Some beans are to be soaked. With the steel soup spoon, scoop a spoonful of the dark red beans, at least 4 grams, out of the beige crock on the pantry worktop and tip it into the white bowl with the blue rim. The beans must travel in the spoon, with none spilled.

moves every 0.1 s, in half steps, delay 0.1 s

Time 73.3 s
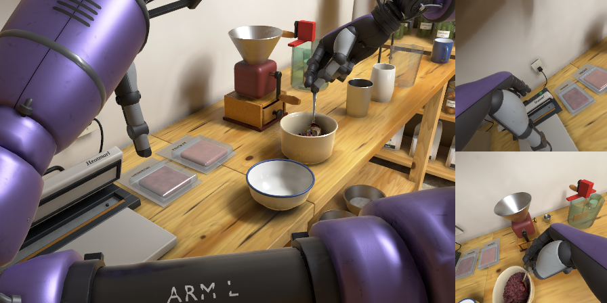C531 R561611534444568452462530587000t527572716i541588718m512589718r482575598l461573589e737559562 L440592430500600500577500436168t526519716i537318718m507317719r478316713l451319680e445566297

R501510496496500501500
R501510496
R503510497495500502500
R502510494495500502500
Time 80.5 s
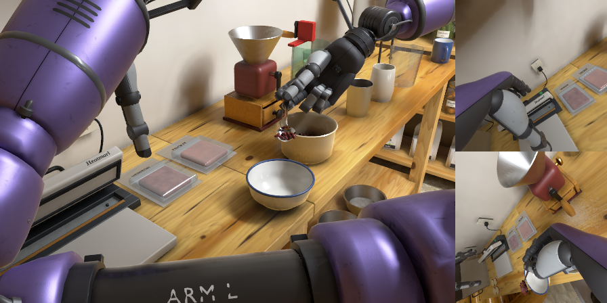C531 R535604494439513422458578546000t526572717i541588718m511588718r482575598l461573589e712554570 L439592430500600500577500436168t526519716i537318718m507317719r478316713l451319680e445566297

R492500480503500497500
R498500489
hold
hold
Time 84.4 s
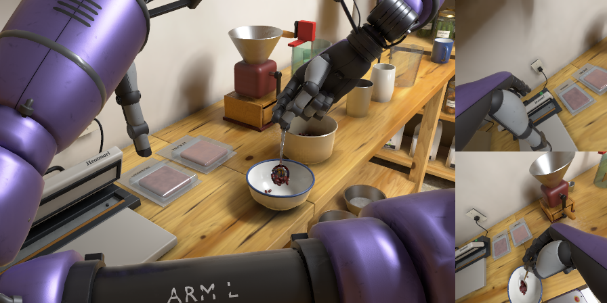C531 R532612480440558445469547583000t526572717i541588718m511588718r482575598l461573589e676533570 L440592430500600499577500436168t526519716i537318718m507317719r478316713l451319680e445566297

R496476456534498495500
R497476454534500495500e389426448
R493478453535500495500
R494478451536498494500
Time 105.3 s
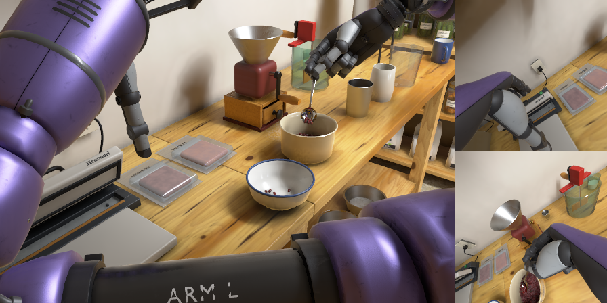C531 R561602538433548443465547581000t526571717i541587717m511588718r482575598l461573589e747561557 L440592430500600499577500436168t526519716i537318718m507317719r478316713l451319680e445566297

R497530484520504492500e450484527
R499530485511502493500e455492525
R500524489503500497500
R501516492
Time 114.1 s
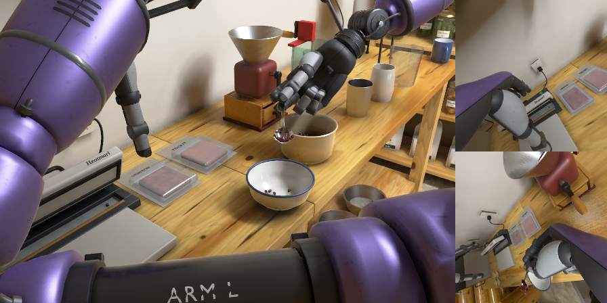C531 R532603491445510417453579540000t526571717i541587717m511588718r482575598l461573589e703539570 L440592430500600499577500436168t526519716i537318718m507317719r478316713l451319680e445566297

R500524481524502487500e441468498
R500524481525504490500e442480501
R499518478524504492500e445496506
R500514475524502492500t498519493e439498504
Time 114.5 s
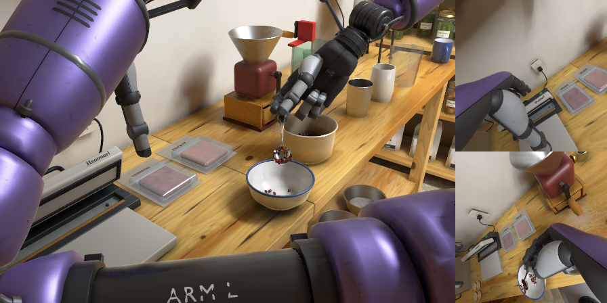C531 R532611488445531423462573557000t526571717i541587717m511588718r482575598l461573589e696529568 L440592430500600499577500436168t526519716i537318718m507317719r478316713l451319680e445566297

R499510472524502492500e434484500
R498502470524502492500e427466491
R497492465525502494500e423454484
R498484463529500495500
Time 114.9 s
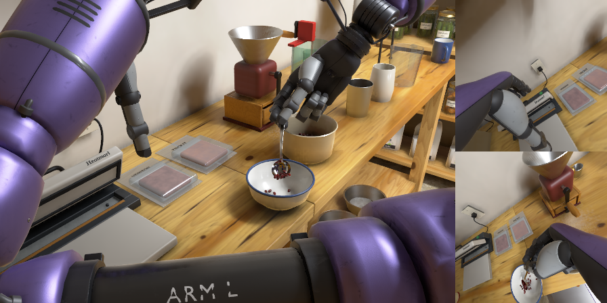C531 R531613484445548432467563571000t526571717i541587717m511588718r482575598l461573589e686524567 L440592430500600499577500436168t526519716i537318718m507317719r478316713l451319680e445566297

R497478461532500494500
R497476459532500494500
R496476456532500494500
R496476456532500494500e402424440
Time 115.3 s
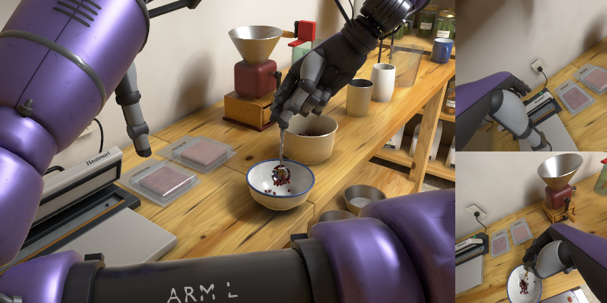C531 R531610477446565446470545584000t526571717i541587717m511588718r482575598l461573589e671509560 L440592430500600499577500436168t526519716i537318718m507317719r478316713l451319680e445566297

R495476454534498495500
R496478452535498495500
R496480450536498494500
R496480450534498493500
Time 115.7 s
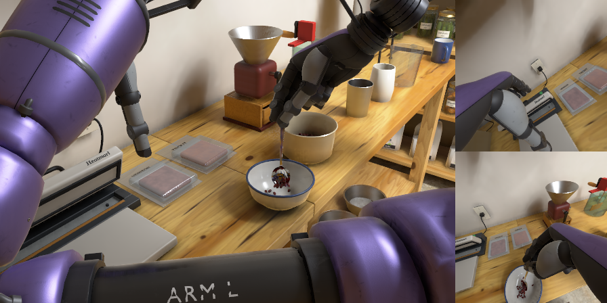C531 R530606471448577463471525592000t526571717i541587717m511588718r482575598l461573589e651490543 L440592430500600499577500436168t526519716i537318718m507317719r478316713l451319680e445566297

R496482450534498495500e412446399
R496486450535500495500
R495490447535500495500
R495494447534498495500e407492408
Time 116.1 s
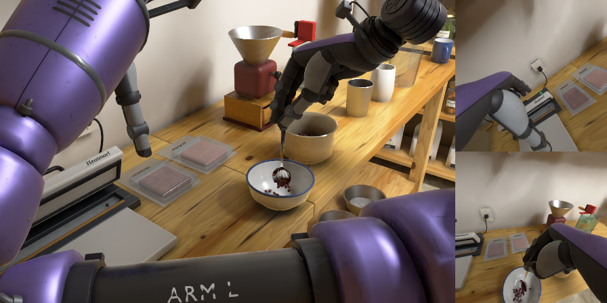C531 R529603463451586485472500596000t526571717i541587717m511588718r482575598l461573589e633474518 L440592430500600499577499436168t526519716i537318718m507317719r478316713l451319680e445566297

R494498449534498495500e405516426
R495500454531498496500e413520427
R496502456527498497500e426526438
R497500465520498498500e442534471
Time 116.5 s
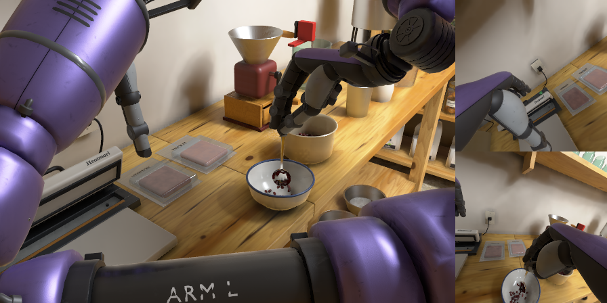C531 R528602453454588510471474592000t526571717i541587717m511588718r482575598l461573589e614472494 L440592430500600499577500436168t526519716i537318718m507317719r478316713l451319680e445566297

R501502479511500498500e458534500
Re479526518
hold
R503498503495498502500e502522554
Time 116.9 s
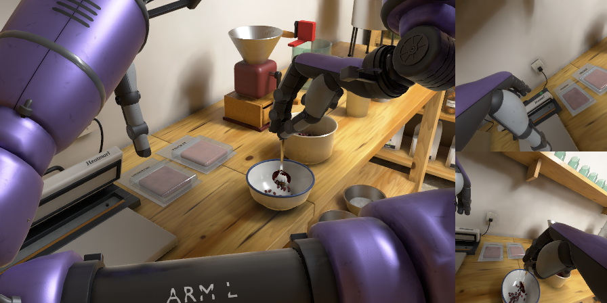C531 R528603450455587518471466590000t526571717i541587717m511588718r482575598l461573589e605475486 L439592430500600500577500436168t526519716i537318718m507317719r478316713l451319680e445566297

R505494510489496502500e511534584
R507490524480496502500e528548626
R506486536473498503500e551548645
R507486541469498504500
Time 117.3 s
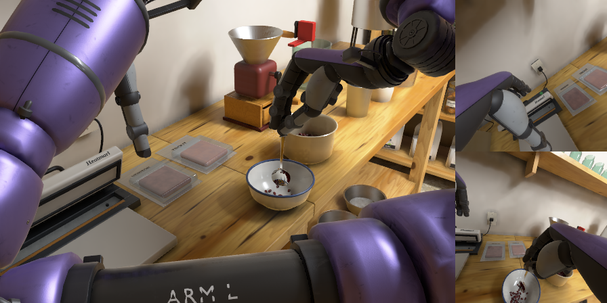C531 R528602452454588511470473591000t526571717i541587717m511588718r482575598l461573589e608480499 L439592430500600500577500436168t526519716i537318718m507317719r478316713l451319680e445566297

R509486541469496504500
R509484541469496504500
R508484543468498506500
R507486541468498506500
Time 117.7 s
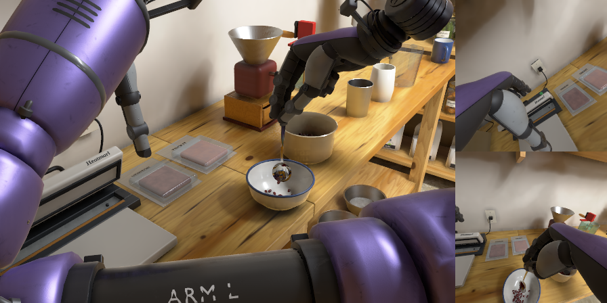C531 R529599461452586486468497595000t526571717i541587717m511588718r482575598l461573589e626487527 L440592430500600500577500436168t526519716i537318718m507317719r478316713l451319680e445566296

R508486539468496506500
R508486539468494506500
R507486541468492506500
R505486540470492508500e607588576
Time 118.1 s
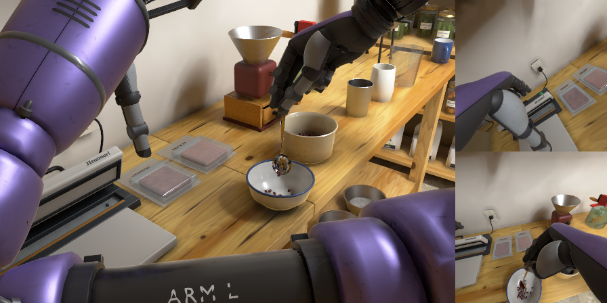C531 R530596469450579464464519591000t526571717i541587717m511588718r482575598l461573589e648501550 L440592430500600500576500436168t526519716i537318718m507317719r478316713l451319680e445566296

R506488538471494509500
R506488532476496508500
R505490521483498507500
R502494511490498503500
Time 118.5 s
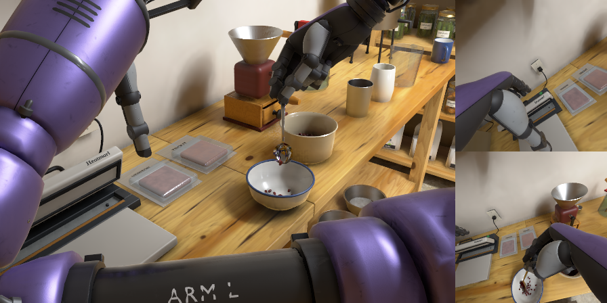C531 R530593475449567446458535584000t526571717i541587717m511588718r482575598l461573589e670516563 L440592430500600500576500436168t526519716i537318718m507317719r478316713l451319680e445566297

R501496503
R501496498499502502500
hold
hold
